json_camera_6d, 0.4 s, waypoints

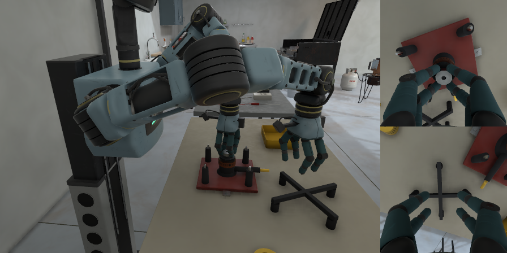R 293 94 651, 2 93 38, -29 -36 89, 51, tips 19 -33 131, 19 33 131, -19 33 131, -19 -33 131. L 124 82 804, 2 93 38, 44 -35 83, 11, tips 20 13 130, 19 -14 130, -19 -13 131, -19 13 130. Base. Camera 474, -2 -93 -38
{"right": {"position": [0.293, 0.094, 0.651], "rotation": [-0.958, 0.129, -0.256, -0.286, -0.357, 0.889], "gripper": 0.051, "thumb": [0.019, -0.033, 0.131], "index": [0.019, 0.033, 0.131], "middle": [-0.019, 0.033, 0.131], "ring": [-0.019, -0.033, 0.131]}, "left": {"position": [0.124, 0.082, 0.804], "rotation": [-0.896, -0.151, 0.418, 0.443, -0.345, 0.827], "gripper": 0.011, "thumb": [0.020, 0.013, 0.130], "index": [0.019, -0.014, 0.130], "middle": [-0.019, -0.013, 0.131], "ring": [-0.019, 0.013, 0.130]}, "base": [0.000, 0.000, 0.000]}

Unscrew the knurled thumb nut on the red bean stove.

{"right": {"position": [0.293, 0.093, 0.652], "rotation": [-0.956, 0.130, -0.265, -0.294, -0.355, 0.887], "gripper": 0.052, "thumb": [0.019, -0.033, 0.131], "index": [0.019, 0.034, 0.131], "middle": [-0.019, 0.034, 0.131], "ring": [-0.019, -0.034, 0.131]}, "left": {"position": [0.125, 0.081, 0.804], "rotation": [-0.218, -0.367, 0.904, 0.976, -0.099, 0.195], "gripper": 0.026, "thumb": [0.019, 0.021, 0.131], "index": [0.019, -0.020, 0.131], "middle": [-0.019, -0.021, 0.132], "ring": [-0.019, 0.021, 0.131]}, "base": [0.000, 0.000, 0.000]}
